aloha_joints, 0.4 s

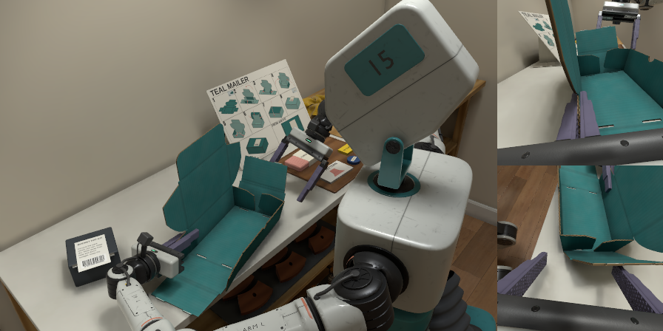R joints 108 82 -98 129 -70 57 -38, 408 -191 886, 31 58 -76, 95 -21 23, 120. L joints 73 44 -84 70 -18 62 -95, 550 74 851, 0 -98 -21, -100 0 0, 2. Torso joints 203. Base. Camera -58 747 1606, 45 -72 -52, -86 -50 -5
[1.274, 0.761, -1.468, 1.219, -0.321, 1.090, -1.650, 0.02, 1.886, 1.425, -1.703, 2.244, -1.227, 0.995, -0.661, 0.94, 0.203, 0.000, 0.000, 0.000]

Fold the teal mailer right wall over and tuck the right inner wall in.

[1.272, 0.760, -1.472, 1.220, -0.328, 1.086, -1.655, 0.00, 1.984, 1.217, -1.762, 2.283, -1.463, 0.990, -0.300, 0.94, 0.203, 0.000, 0.000, 0.000]
